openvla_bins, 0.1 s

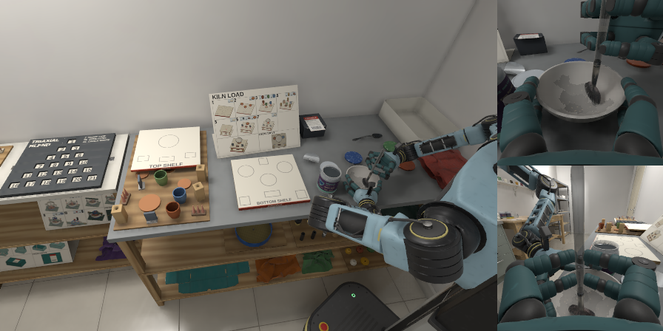R 494 11 1104, -89 31 -33, -45 -65 62, 4, tips 19 -11 108, 19 10 107, -19 10 108, -19 -10 108. L 479 75 1151, 22 -53 82, 97 18 -15, 112, tips 18 66 131, 19 -66 131, -19 -67 131, -19 67 131. Base. Camera 918, 2 -70 -72

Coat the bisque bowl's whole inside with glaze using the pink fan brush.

129 125 131 128 128 128 0 128 128 128 128 128 128 128 128 128 128 128 128 128 128 128 128 128 128 255 128 128 128 128 128 128 128 128 128 128 128 128 128 128 128
